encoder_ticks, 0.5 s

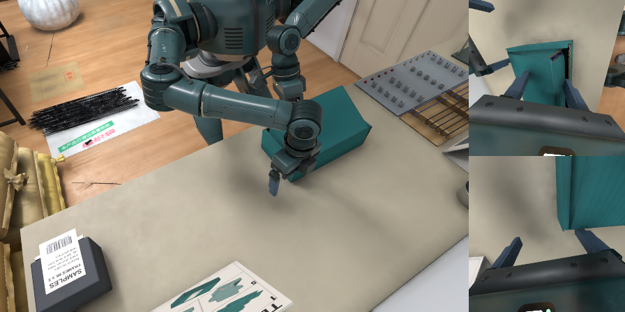R joints 99 26 -99 74 -81 87 -142, 555 -145 71, 0 0 -100, -14 99 0, 105. L joints 130 0 -117 101 -73 61 -18, 422 -59 121, 35 -1 -94, -88 33 -33, 68. Torso joints 193. Base. Camera 819 -449 666, -53 29 -80, 50 87 -1
3175,2348,917,2887,1130,3038,434,105,3531,2046,721,3194,1219,2741,1845,68,193,0,0,2048

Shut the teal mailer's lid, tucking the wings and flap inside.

3226,2391,940,2843,1152,3111,351,105,3443,2065,761,3103,1347,2829,1710,89,193,0,0,2048
